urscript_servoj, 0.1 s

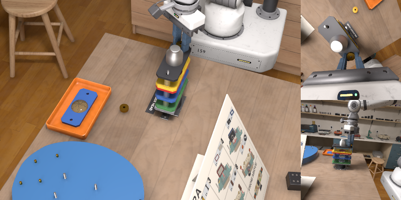R joints 7 5 104 0 72 27, 457 -51 195, 1 0 -100, -56 -83 0, 23. Torso joints 400. Camera 1325 142 1011, -61 -19 -76, -32 95 2
servoj([0.1174, 0.0947, 1.8085, -0.0016, 1.2619, 0.4784])
rq_move(202)
set_torso([0.400])

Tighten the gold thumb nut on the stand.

servoj([0.1218, 0.0969, 1.8064, 0.0040, 1.2688, 0.9696])
rq_move(255)
